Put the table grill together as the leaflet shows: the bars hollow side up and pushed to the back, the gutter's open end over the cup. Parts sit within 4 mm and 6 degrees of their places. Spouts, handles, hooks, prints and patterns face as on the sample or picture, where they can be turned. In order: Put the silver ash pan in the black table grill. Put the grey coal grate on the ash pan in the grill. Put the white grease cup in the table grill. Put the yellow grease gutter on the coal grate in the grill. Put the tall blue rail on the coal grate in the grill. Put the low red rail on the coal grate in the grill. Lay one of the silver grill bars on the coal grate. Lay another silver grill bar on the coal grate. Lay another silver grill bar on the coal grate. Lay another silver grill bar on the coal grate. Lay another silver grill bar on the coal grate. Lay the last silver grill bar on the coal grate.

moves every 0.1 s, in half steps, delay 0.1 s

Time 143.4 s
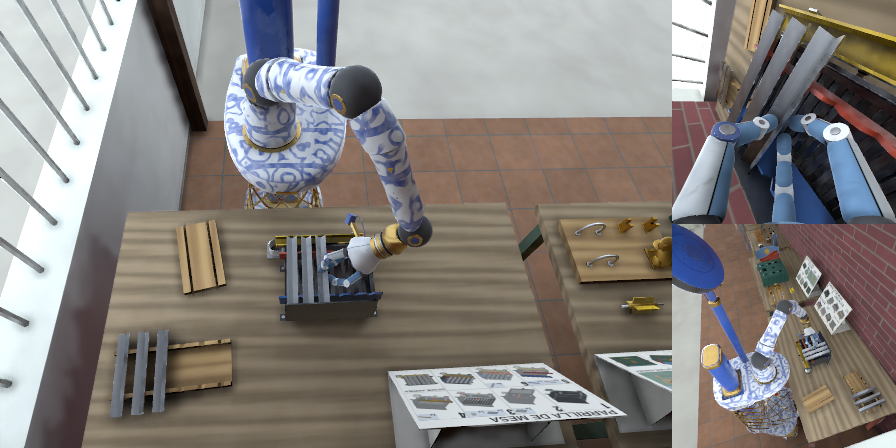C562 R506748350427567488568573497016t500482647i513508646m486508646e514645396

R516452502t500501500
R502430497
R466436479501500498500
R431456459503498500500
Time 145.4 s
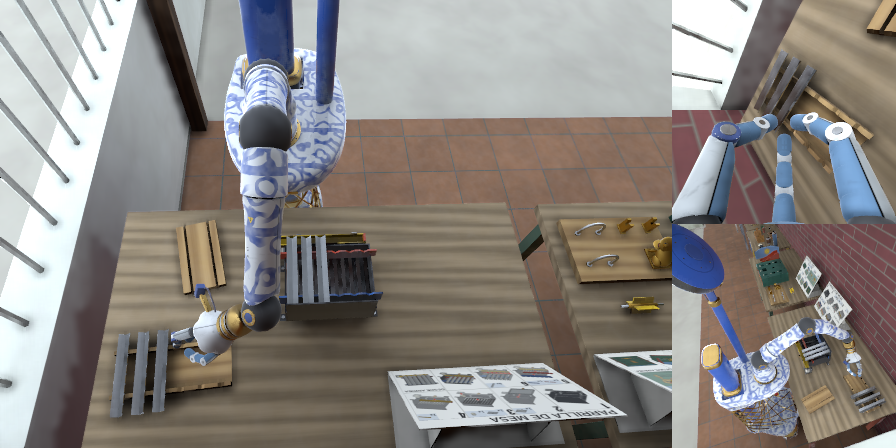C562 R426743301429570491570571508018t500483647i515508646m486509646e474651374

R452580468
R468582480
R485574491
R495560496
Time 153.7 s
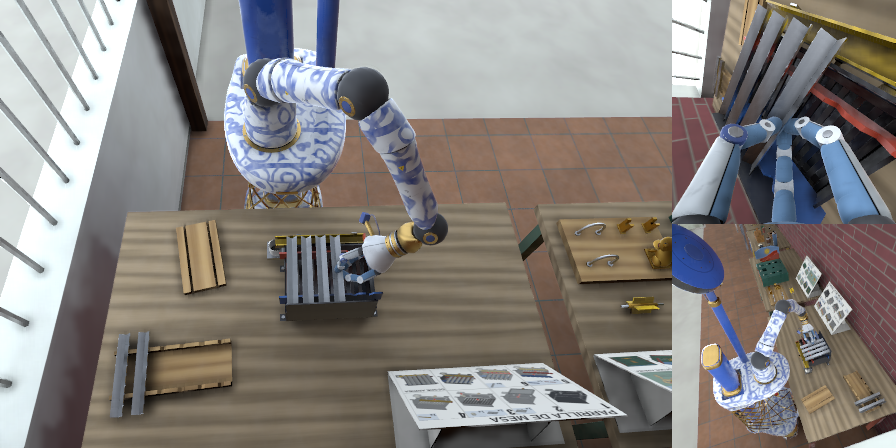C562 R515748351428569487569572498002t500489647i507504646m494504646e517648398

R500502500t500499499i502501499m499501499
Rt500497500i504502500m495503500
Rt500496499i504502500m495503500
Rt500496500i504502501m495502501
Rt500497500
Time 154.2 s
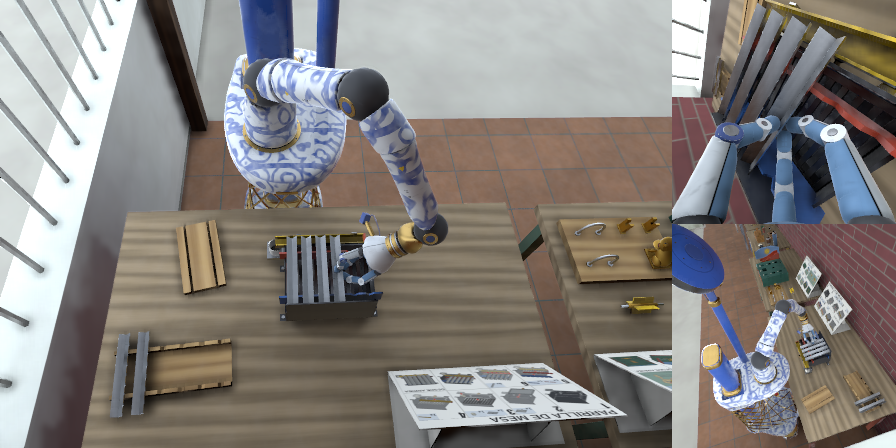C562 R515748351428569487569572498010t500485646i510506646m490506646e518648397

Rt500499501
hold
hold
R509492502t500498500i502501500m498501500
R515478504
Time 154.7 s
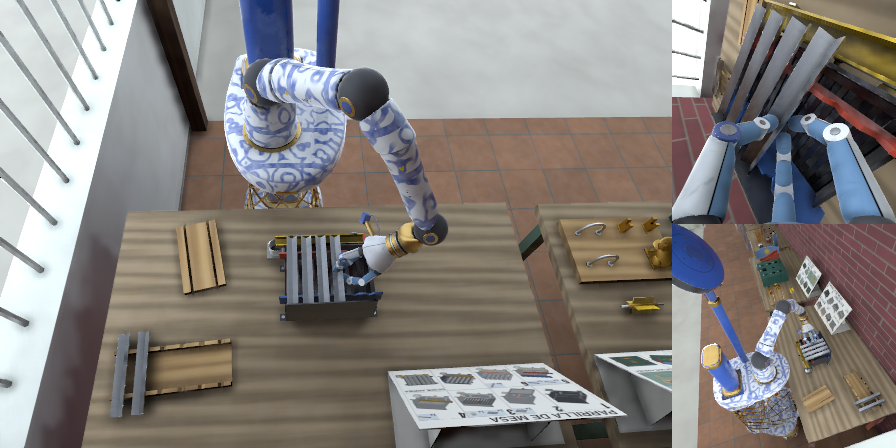C562 R515748351428569487569572498015t500483647i513507646m487507647e518648397

R515452504t500499500
R508430499t500501500
R484422488
R457426477502500501500
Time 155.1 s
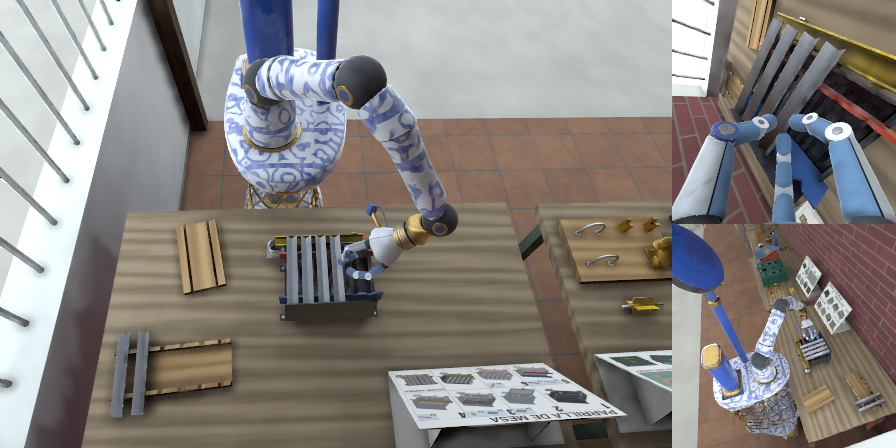C562 R517736351429569487570572498018t500482647i514508646m486508647e516643400

R430452463
R413482455503498500500
R407502450503498500500
R405510449502498501500
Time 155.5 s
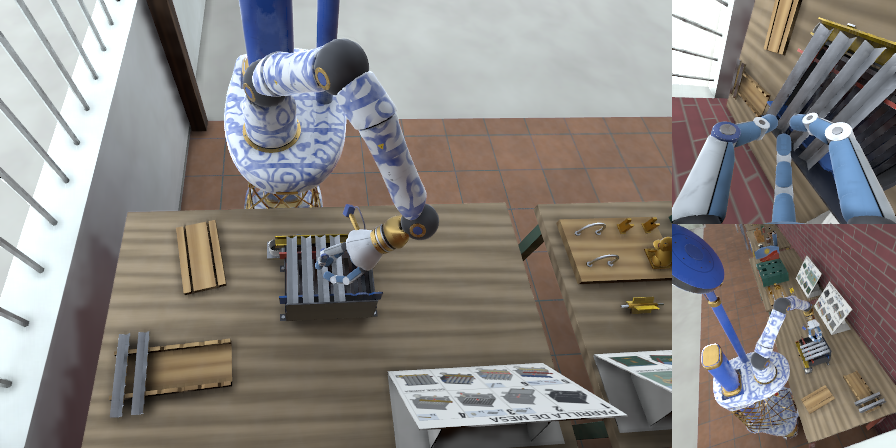C562 R501728342429569488570571500017t500483646i514508646m485508647e507635400

R405514449502498501500
R406518452503498500500
R404518451
R406520452501498498500
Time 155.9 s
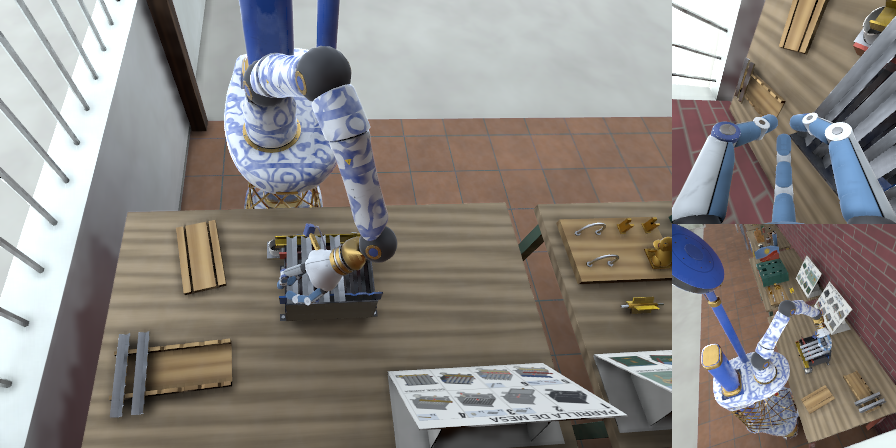C562 R480732332429569489570572502017t500483646i514508646m485508647e499635394

R408518452
R407518450502498501500
R407518450502496501500
R406520452503496500500
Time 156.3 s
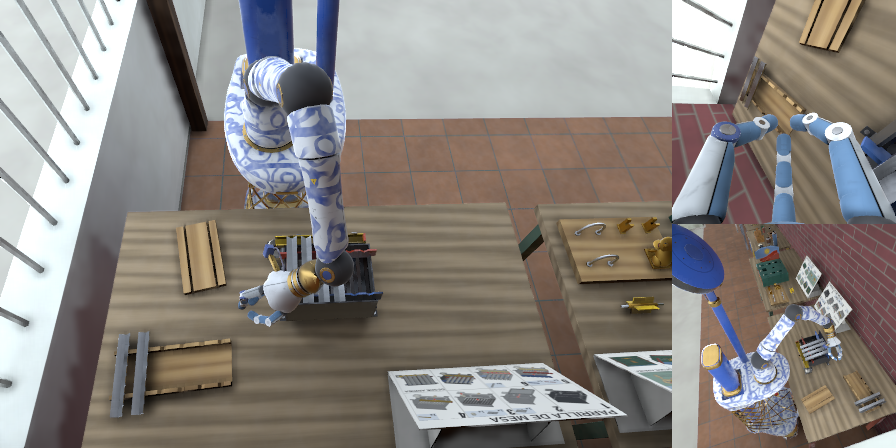C562 R459736321429569489569572504017t500483646i514508646m485508647e491638387

R404520451
R405520449
R408520452500498500500
R408520452501498498500
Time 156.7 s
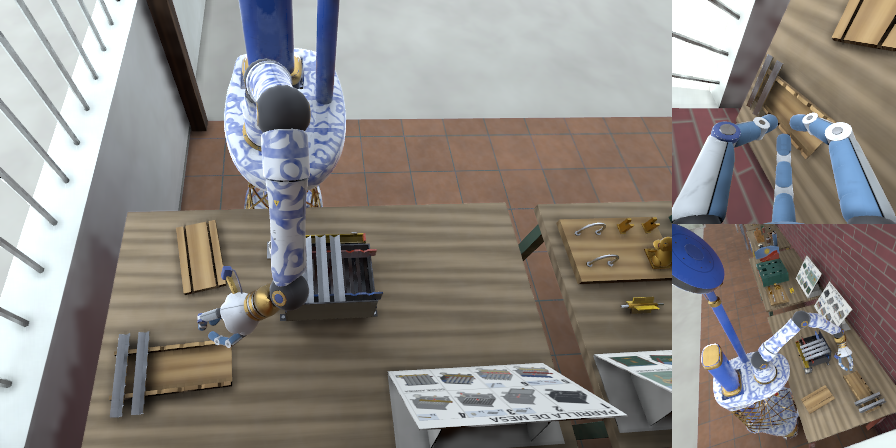C562 R439740310429570490570572506017t500483646i514508646m485508647e482644380

R407526450501498498500
R410534453502496501500
R416544455502496501500
R422554457
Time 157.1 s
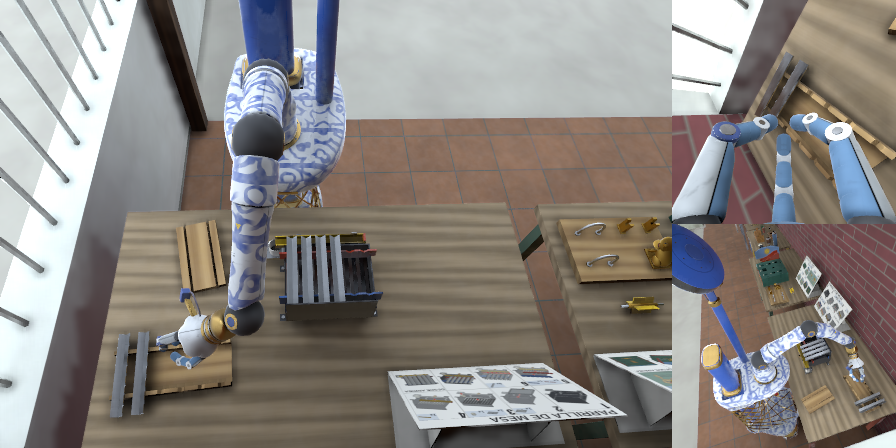C562 R418747300429570491570571509017t500483646i514508646m485508647e471654372

R437564466
R456570476500498500500
R475566486
R491554493
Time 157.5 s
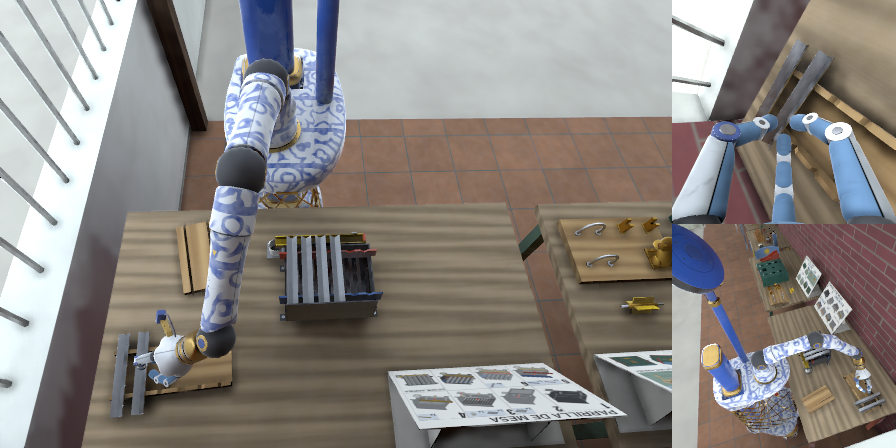C562 R405761293429570491570571510017t500483646i514508646m485508647e462670366

R500538497
R501522498
R501510498
hold
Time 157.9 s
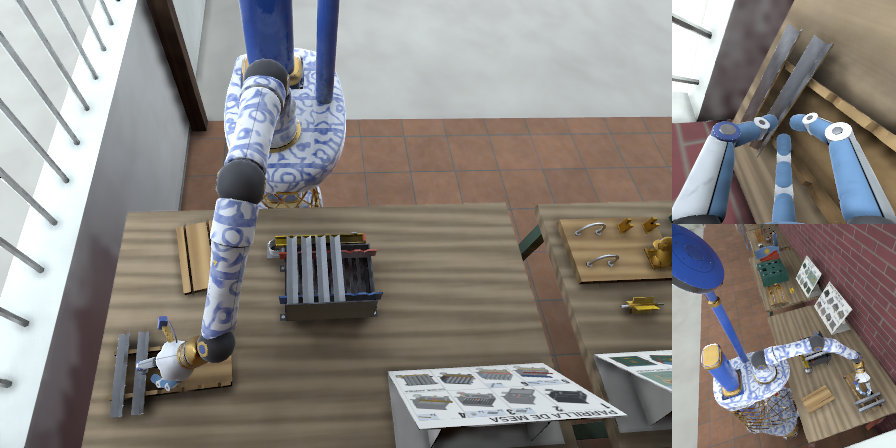C562 R405768293429570490570571510017t500483646i514508646m485508647e461677364

hold
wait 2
R494506501
R487514500
R481518498498502499500
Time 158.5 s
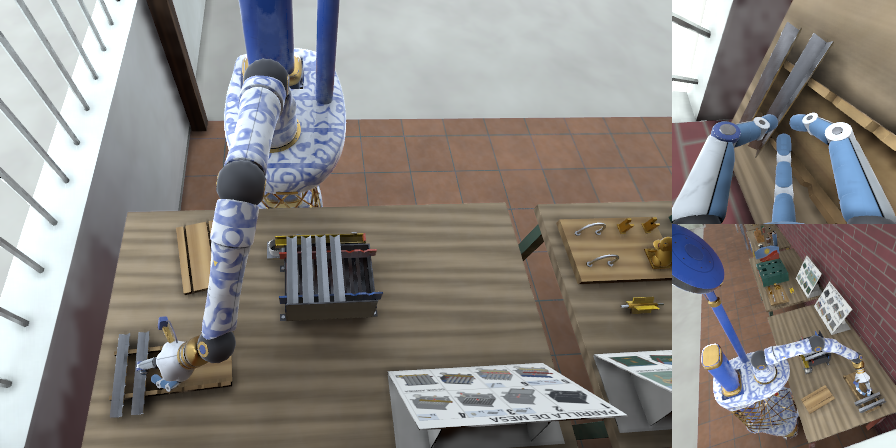C562 R404769293430570490570571510017t500483646i514508646m485508647e461678364

R480520497
R483518499
R488510499
hold
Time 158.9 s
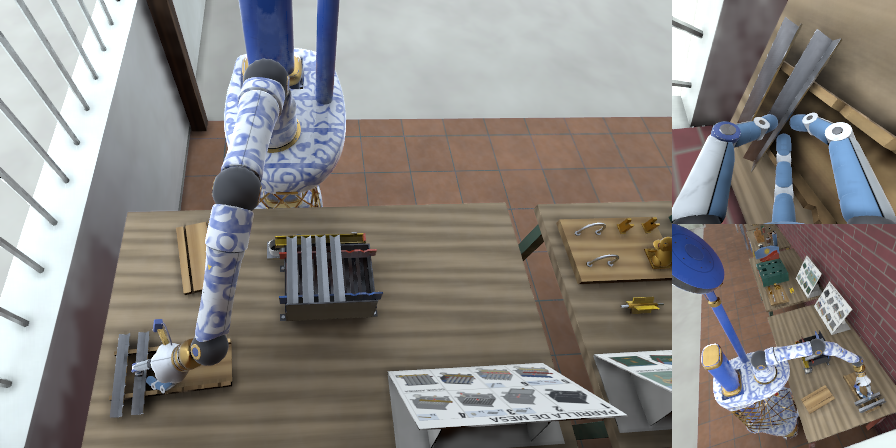C562 R400773292430571491570571509017t500483646i514508646m485508647e458683364

hold
R500500500
hold
Rt500502500i498499500m502499500
Rt500505500i496498500m504498500
Rm504498500
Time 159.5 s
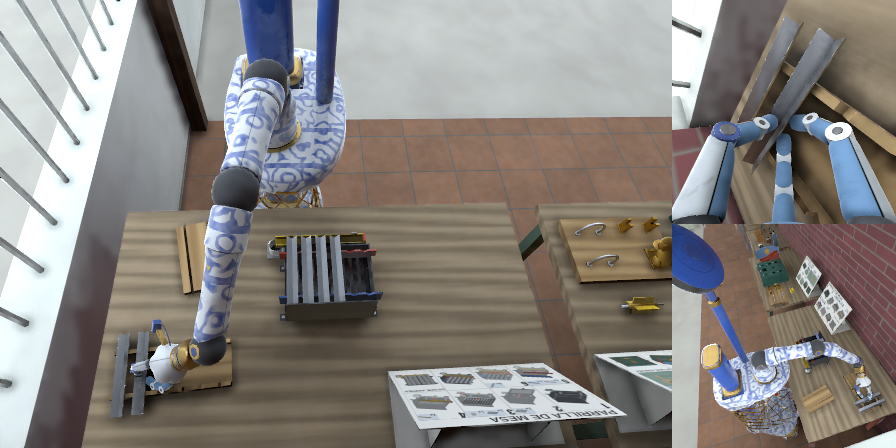C562 R400773292430571490570571509017t500483646i514508646m486508646e458683364

Rt500505500i496498500m504498500
Rt500505500i496498500m504498500
Rt500503500i496498500m504498500
Rt500499500i496497500m505497500
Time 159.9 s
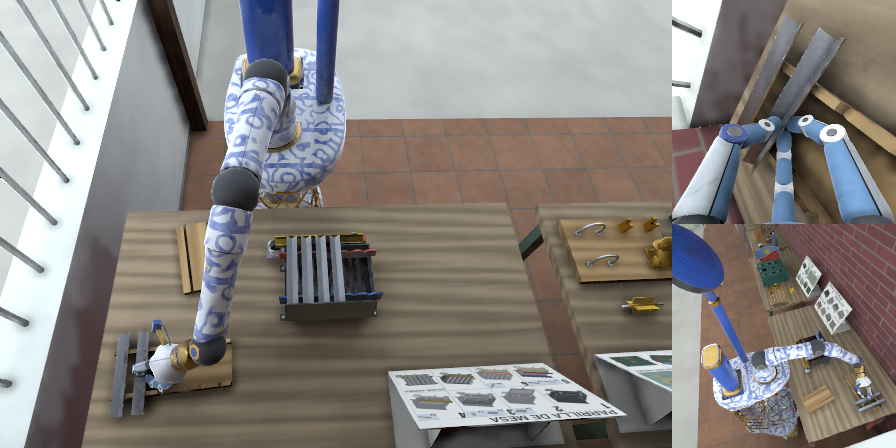C562 R400773292430571490570571509006t500489647i510506646m490506647e458684364

Ri496497500m505497500
Rt500506497i495497497m505497496
Rt500516492i485491489m515491489
Rt500523487i476486480m524486479
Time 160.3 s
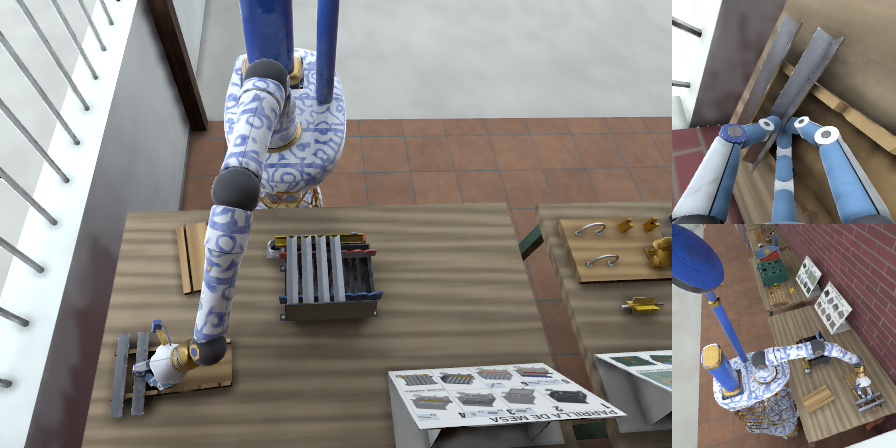C562 R400773292430571490570571509002t500488647i507504647m493504647e458684364

Rt500524485i474485477m527484477
hold
Ri475485478
Rt500522486
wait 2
R500486500
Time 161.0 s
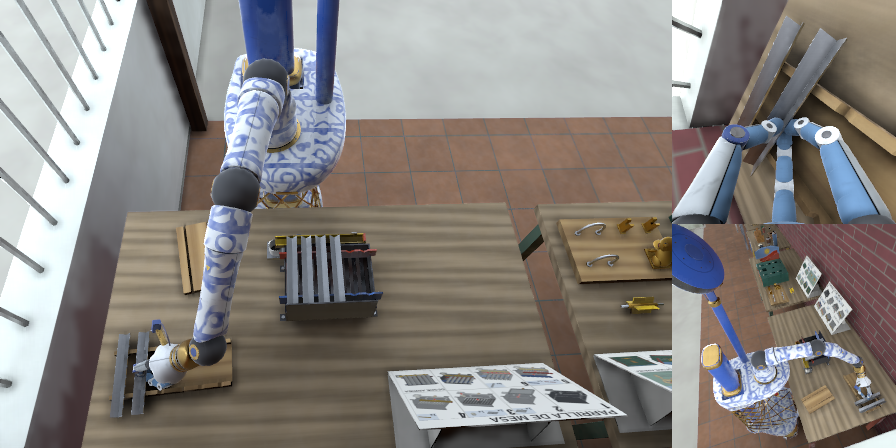C562 R400773292430570490570571509000t500491646i505504645m495504646e458684364

R503470500
R504442501
R511420506
R540420521
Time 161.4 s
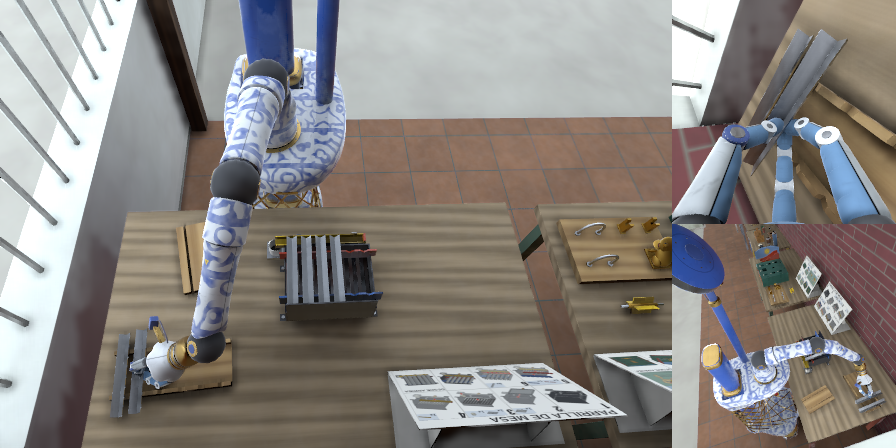C562 R400765292430571490570571509000t500492646i505504645m495504646e458678364

R569434536
R585450544499502502500e549424525
R593458547497502500500
R596464549
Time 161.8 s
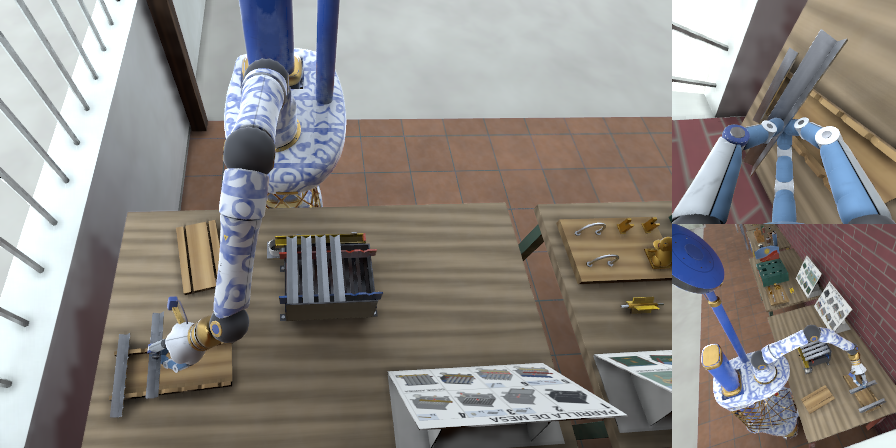C562 R416752300430570489570571508000t500492646i505504645m495504646e467660369

R597468551500504500500
R597470551500504500500
R596472549498504499500
R597472551
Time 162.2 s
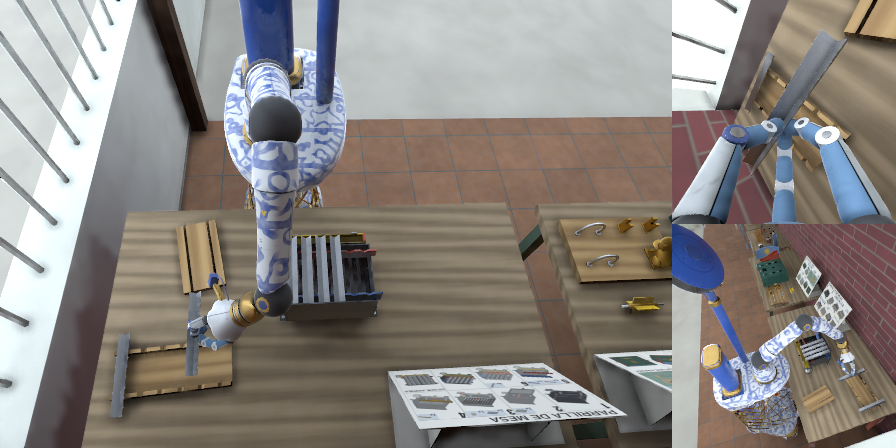C562 R436745310430570489570571506000t500492646i505504645m495504646e478647376

R599474549499502502500
R596474549499504502500
R597472551
R597472551498502499500
